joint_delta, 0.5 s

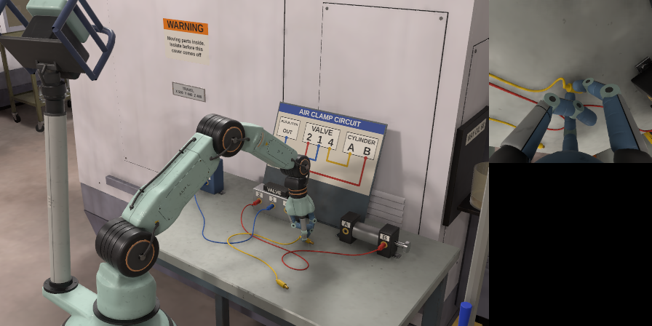R joints 9 43 76 -8 50 74, 588 -124 23, 3 -14 -99, 21 -97 14, 20, tips 0 28 102, 12 6 143, -12 6 143. Torso joints 278. Base. Camera -734 -939 958, 72 57 -40, 62 -78 -1

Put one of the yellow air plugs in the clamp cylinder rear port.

R500500500500500500483t500500499i481493488m518493487 B500500500
